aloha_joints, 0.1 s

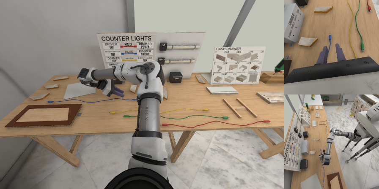R joints 16 112 -107 90 -92 115 146, 763 89 84, 11 -73 -68, -99 -16 1, 26. Torso joints 532. Base. Head -4 41. Camera 254 -6 512, 75 -5 -66, -7 -100 0
[0.279, 1.958, -1.865, 1.571, -1.606, 2.009, 2.547, 0.24, 0.532, 0.000, 0.000, 0.000, -0.070, 0.715]

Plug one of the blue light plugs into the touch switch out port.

[0.221, 1.951, -1.963, 1.446, -1.551, 2.008, 2.590, 0.24, 0.532, 0.000, 0.000, 0.000, -0.070, 0.715]
